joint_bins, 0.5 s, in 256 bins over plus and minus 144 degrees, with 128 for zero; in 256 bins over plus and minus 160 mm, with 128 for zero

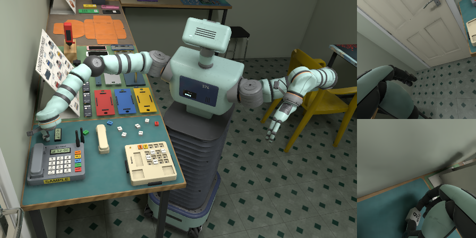R joints 104 63 -122 54 -115 108 -82, 567 -518 2, 0 0 -100, -58 -82 0, 10, tips 14 23 90, 16 54 91, 5 36 58. L joints 86 130 -44 125 142 -80 40, 378 360 274, 1 0 -100, -98 19 0, 81, tips 13 10 103, 18 -89 104, 3 -90 105. Torso joints 167. Base. Camera 1299 288 933, -76 -23 -61, -38 92 11

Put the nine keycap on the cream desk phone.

129 129 127 129 128 129 127 0 128 129 128 128 128 128 128 128 126 128 128 128 128 128 128 128 255 128 128 128 128 128 128 128 128 128 128 128 128 128
